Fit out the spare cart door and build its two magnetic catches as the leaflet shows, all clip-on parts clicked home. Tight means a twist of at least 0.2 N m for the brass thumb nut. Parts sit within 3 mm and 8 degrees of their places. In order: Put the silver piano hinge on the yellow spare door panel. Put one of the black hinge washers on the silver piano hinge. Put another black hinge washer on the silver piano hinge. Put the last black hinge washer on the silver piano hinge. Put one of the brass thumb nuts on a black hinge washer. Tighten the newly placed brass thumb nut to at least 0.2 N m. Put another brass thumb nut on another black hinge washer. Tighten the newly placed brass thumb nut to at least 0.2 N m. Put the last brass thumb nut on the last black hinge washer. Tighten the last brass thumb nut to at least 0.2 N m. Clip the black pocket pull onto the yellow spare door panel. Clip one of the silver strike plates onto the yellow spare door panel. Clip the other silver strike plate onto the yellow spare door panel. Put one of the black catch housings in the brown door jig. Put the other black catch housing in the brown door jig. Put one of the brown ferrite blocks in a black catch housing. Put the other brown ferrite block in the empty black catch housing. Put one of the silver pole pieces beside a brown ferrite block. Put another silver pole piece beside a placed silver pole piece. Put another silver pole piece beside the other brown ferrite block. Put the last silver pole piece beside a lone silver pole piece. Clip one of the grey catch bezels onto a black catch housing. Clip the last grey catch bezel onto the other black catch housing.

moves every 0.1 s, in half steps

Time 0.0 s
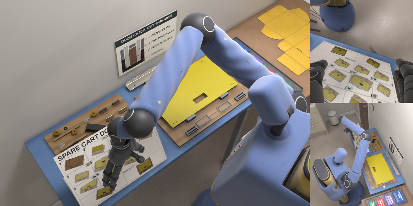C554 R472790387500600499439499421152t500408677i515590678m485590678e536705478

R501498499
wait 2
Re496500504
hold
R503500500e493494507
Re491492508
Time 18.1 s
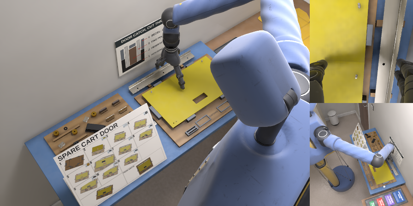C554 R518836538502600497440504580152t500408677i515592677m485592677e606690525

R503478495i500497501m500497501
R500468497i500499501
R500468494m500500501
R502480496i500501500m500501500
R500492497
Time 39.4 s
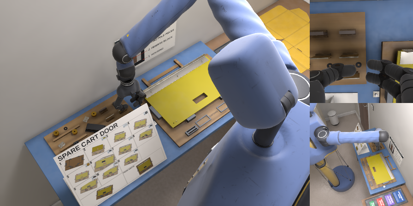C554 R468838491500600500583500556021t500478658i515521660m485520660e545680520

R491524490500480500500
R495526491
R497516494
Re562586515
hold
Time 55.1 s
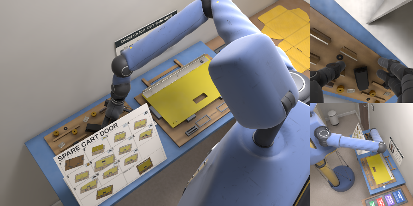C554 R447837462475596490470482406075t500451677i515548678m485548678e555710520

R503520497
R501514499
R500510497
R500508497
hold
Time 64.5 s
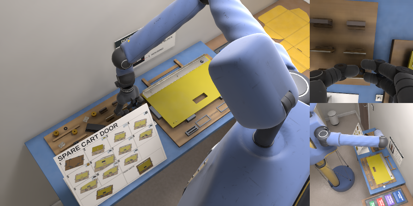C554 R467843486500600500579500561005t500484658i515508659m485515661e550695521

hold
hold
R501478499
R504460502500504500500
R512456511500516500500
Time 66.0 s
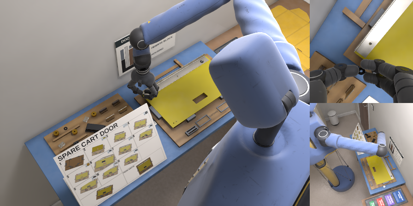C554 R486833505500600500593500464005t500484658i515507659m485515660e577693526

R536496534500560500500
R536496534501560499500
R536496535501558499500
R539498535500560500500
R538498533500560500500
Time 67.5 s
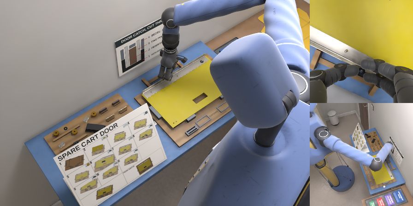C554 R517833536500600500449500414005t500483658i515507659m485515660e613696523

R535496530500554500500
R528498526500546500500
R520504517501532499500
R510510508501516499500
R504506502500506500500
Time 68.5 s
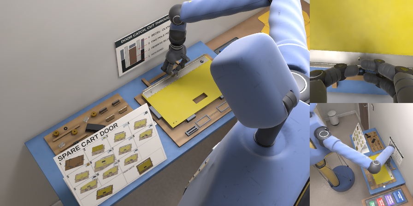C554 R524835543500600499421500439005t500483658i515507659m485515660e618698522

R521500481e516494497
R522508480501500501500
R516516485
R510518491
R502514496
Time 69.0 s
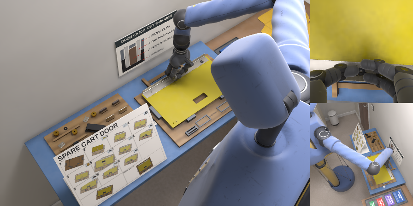C554 R529839540500600500421500439005t500483658i515507659m485515660e621698521

R500510497
R500506497
R502502496
hold
hold
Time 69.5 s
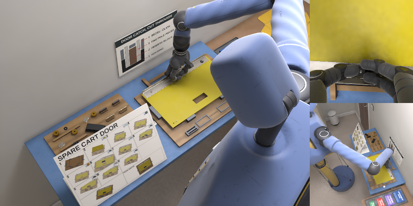C554 R529841540500600500421500439005t500483658i515507659m485515660e621699521

hold
R500506497
R500512497
R500508497
hold
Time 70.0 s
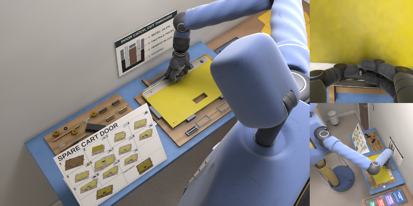C554 R529843540500600500421500439005t500483658i515507659m485515660e620699521

hold
Rt500502500m500498499
Rt500500501m500499500
R500498497t500498500i500502500m500502500
Rt500497500i500503500m500503500
Rt500495500i500505500m500505500
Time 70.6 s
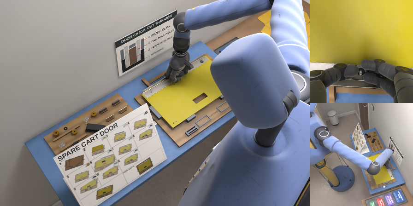C554 R529843539500600500421500439007t500482658i515508659m485515659e620700521

Rt500494501i500509501m500506501
Ri500509501m500506501
Rt500496501i500507501m500505501
Rm500505501
hold
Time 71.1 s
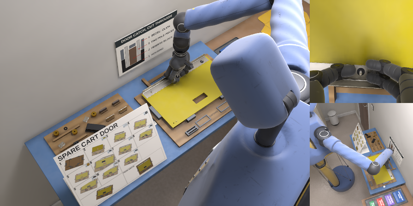C554 R529843539500600500421500439021t500477658i515519660m485522659e620700521

Ri500501500
Rt500501501m500499501
R500488497t500503499i500499499m500499500
R500476497t500506498i500496498m500497499
R499466499t500509496i500494497m500495497
R500462497i500495498m500495498
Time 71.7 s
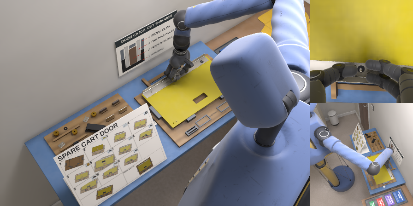C554 R529839540500600500421500439014t500482657i515516658m485520659e622698521

R500470497t500497502i500504502m500499502
R500486497m500501502
Ri500505502
hold
hold
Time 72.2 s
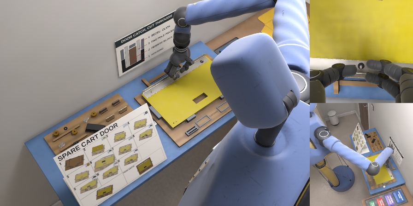C554 R529835540500600500421500439017t500479658i515519660m485519660e623697521

R500478497t500492500i500508500m500508500
R495462494t500484502i500516502m500516502
R473460479500496500500t500482508i500523514m500523514
R445470460500488503500t500478518i500518516m500518516e466494510
R418484447498484504500e443500514
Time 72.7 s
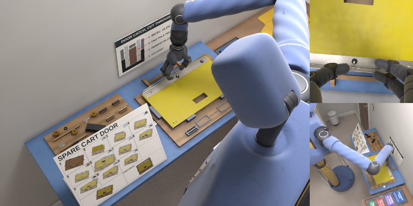C554 R522828535498600500423499436059t500460667i515541672m485541672e620695521

R404492441498482504500i500507506m500507506e433508515
R401498435498480504500e424510514
R403496434498480507500m500503502e424508512
R404496435498480507500
R404496435498480507500
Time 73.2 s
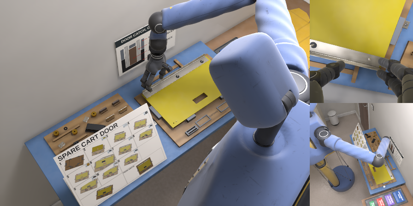C554 R498828520495600498435495424075t500450677i515548678m485548678e599697525

R403498434498482507500
R401498435498482507500e415512501
R400496437498480507500
R400496437498480507500
R404498435498480507500
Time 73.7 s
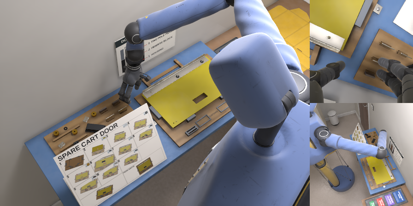C554 R470828503490599495451490413075t500450677i515548678m485548678e575701525

R404496435498480507500e416508490
R404496435498482507500
R401496435498482507500
R401496435500480506500
R401498435500480506500e409510474
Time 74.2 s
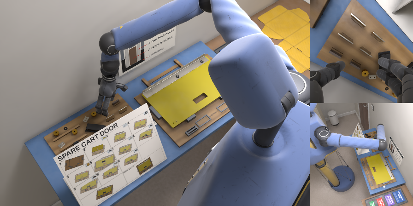C554 R440828483485598490471486405075t500450677i515548678m485548678e549704520

R403498437498482507500e412508471
R403496437498482507500e418512469
R404498435498480507500e417514464
R403498434500480508500e413512460
R401496435500480508500e412510456
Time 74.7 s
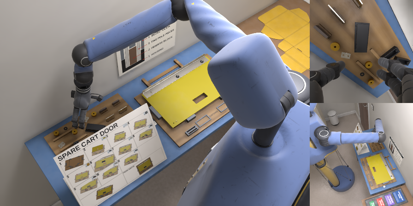C554 R412828466482597486490484402075t500450677i515548678m485548678e524706510

R403498437498482507500e418510453
R418512445500484506500
R437528457500488506500
R464534475501494504500
R488530489500498503500
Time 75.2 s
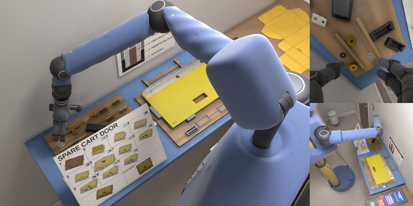C554 R392833453481596482504483402075t500450677i515548678m485548678e506710499

R500516497
hold
R503498497
hold
hold
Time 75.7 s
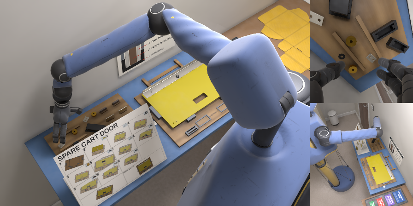C554 R392836453480596482504482402075t500450677i515548678m485548678e506712499

hold
hold
R501500499
hold
hold
hold
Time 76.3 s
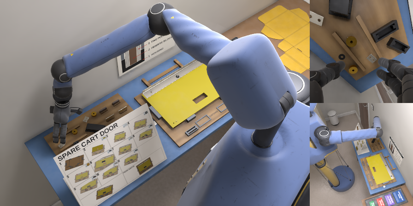C554 R392836453480596482504482402075t500450677i515548678m485548678e507712499

R502508493
R503518489
R502520490
R500514497
R500510497
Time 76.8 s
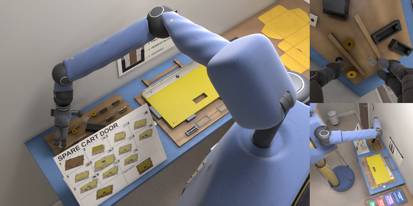C554 R393840452480596482504482402075t500450677i515548678m485548678e506715498

R500508497
R502506496
hold
Rt500499500
hold
hold
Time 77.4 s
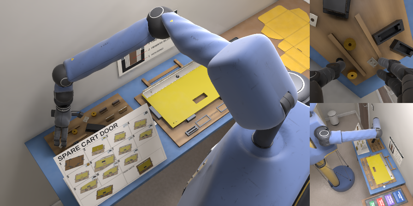C554 R392841452479596483504483401074t500451676i515548678m485548678e506715497

R506500500t500498500
R511498503
R514498509
R518498514
R521498514t500498501
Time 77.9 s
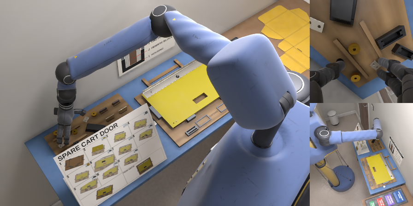C554 R395841455480596482504483402075t500451676i515548678m485548678e509715499

R521498514e515494511
R519498515
R518498517
R518500517t500499500
R518498514
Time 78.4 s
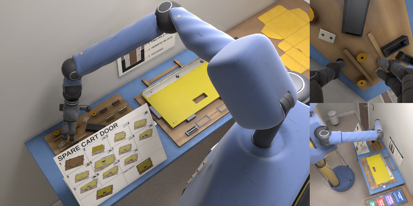C554 R401841460480596482504483402075t500451677i515548678m485548678e514714503

R515496511
R511492509
R505482503
R501472499t500501500
R500466497
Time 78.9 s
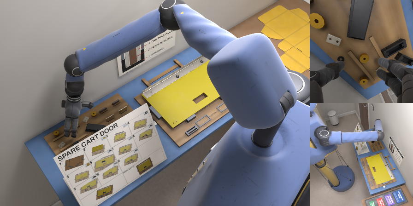C554 R403838462480596482504482402076t500450677i515548678m485548678e517712505

R500468497
R500478497
hold
hold
hold
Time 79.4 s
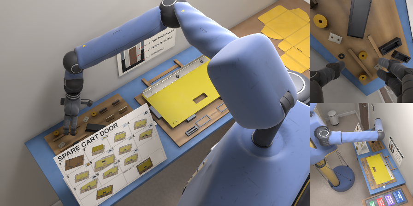C554 R403834462480596482504482402075t500450677i515548678m485548678e517710506

R501500499501508499500t500504496i500496497m500496496
R501502501502516496500t500509489i500488485m500488484
R500504503500524494500t500512484i500487483m500487483
R500506506502534493500t500512486i500489487m500489487
R500508506502542493500t500509492i500490495m500490495e489514491
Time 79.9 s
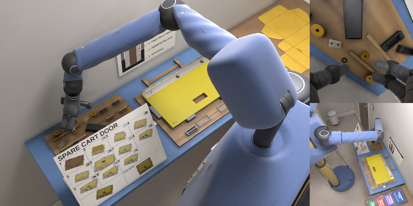C554 R403835464481597487480483403045t500465661i515533661m485533661e517712505

R500508506500546492500i500490498m500490498
R500510508502548490500t500503499i500489499m500489499
R501510510502550490500t500504500i500494500m500495500
R499510511502550490500t500505500i500496500m500496500
R500510508503550489500t500508500i500498500
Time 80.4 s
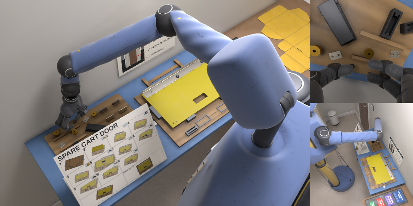C554 R403839468486599495437487424027t500472659i515522660m485522660e514717502

R500510508503550489500t500505500
R498508510502550490500t500504500
R498510510502550490500t500500499i500498499m500498499e474514477
R498508507502546490500t500503498i500496499m500496499
R500506508503542492500t500501500i500499500m500499500
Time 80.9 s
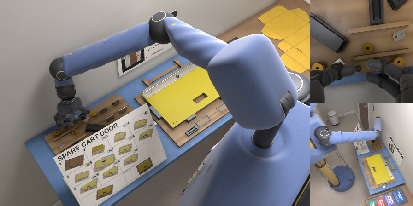C554 R403842470494600500411494455019t500478658i515519659m485519659e507721497

R500498497500500500500i500501501m500501501
Ri500502501m500502501
R500498497
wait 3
Re490486498
Re484460501
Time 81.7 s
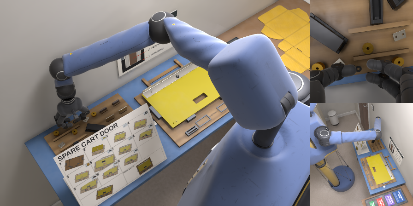C554 R403842470494600500410494456020t500478659i515520660m485520660e507720497

Re477448499
Re479448497
Re475452493
Re476454492
Re474454489
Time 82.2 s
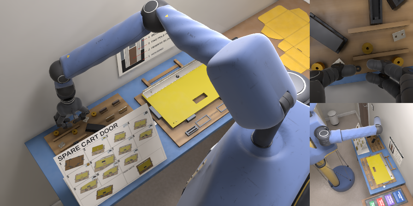C554 R403842470494600500411494456020t500478659i515520660m485520660e501705496

R500498497e470452484
Re471452483
Re478460485
hold
hold
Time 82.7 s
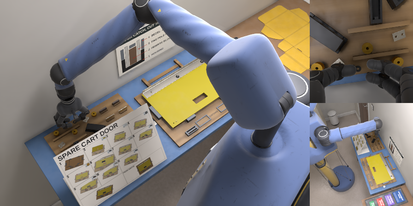C554 R402842470493600500411494455020t500478659i515520660m485520660e495693493

hold
R501498499
hold
R500498497500502500500
R501498499501508499500
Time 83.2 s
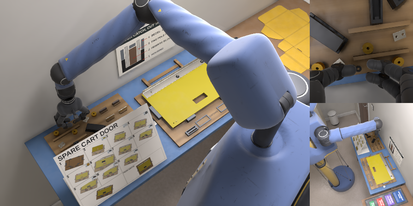C554 R402842470494600500411494456020t500478659i515520660m485520660e495693493

R501500501503514497500
R500504503502522496500e489514488
R498504504500528494500
R498502504502524496500
R501502501503516497500
